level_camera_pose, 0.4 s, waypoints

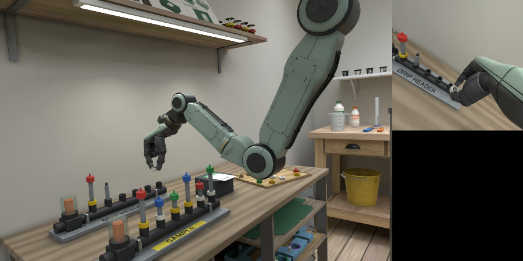R -167 219 1042, -8 100 -4, -77 -3 64, 8, tips 20 38 149, 21 77 150, 8 53 76, -13 51 68. Base. Camera 378, -1 10 100, 100 6 0
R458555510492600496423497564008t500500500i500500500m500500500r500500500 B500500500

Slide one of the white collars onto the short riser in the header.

R423553489492600496423496563000t501511497i502489497
